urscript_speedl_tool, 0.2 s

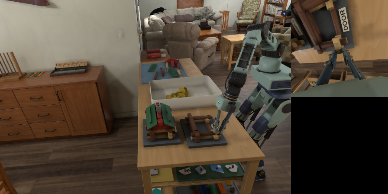R 325 666 787, -25 96 -9, 97 26 3, 23. Base. Camera 764, -4 49 87, 100 9 0

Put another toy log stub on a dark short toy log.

speedl(in_tool([0.004, 0.013, 0.050, 0.00, 0.00, 0.00]), a=5)
rq_move(255)
set_base([0.000, 0.000, 0.00])
